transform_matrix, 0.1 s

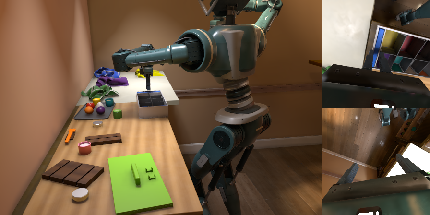R 296 -293 1160, 0 0 -100, 0 100 0, 110. L 444 141 935, 0 0 -100, -81 59 0, 17. Base. Camera -723 1138 1332, 69 -65 -32, -69 -72 -2
right matrix: -1.000 0.000 0.000 0.296 0.000 1.000 0.000 -0.293 0.000 0.000 -1.000 1.160; gripper: 0.110
left matrix: -0.589 -0.808 -0.002 0.444 -0.808 0.589 0.002 0.141 -0.001 0.003 -1.000 0.935; gripper: 0.017
base: 0.000 0.000 0.000

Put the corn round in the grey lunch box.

left matrix: -0.560 -0.828 -0.002 0.453 -0.828 0.560 0.002 0.157 -0.001 0.003 -1.000 0.960; gripper: 0.055
